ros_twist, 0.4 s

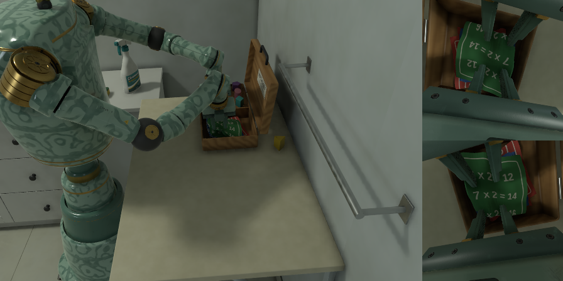R 519 26 79, 5 30 -95, 100 0 5, 30. L 518 94 79, 4 -30 -95, -100 1 -5, 30. Base. Camera 442 -1023 805, 3 80 -60, 100 -7 -4

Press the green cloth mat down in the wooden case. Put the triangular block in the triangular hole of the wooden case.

right_twist: {linear: {x: -0.001, y: 0.001, z: -0.041}, angular: {x: 0.00, y: 0.00, z: 0.00}}
right_gripper: {position: 0.030}
left_twist: {linear: {x: 0.002, y: 0.000, z: -0.040}, angular: {x: 0.00, y: 0.00, z: 0.00}}
left_gripper: {position: 0.030}
cmd_vel: {linear: {x: 0.000, y: 0.000}, angular: {z: 0.000}}
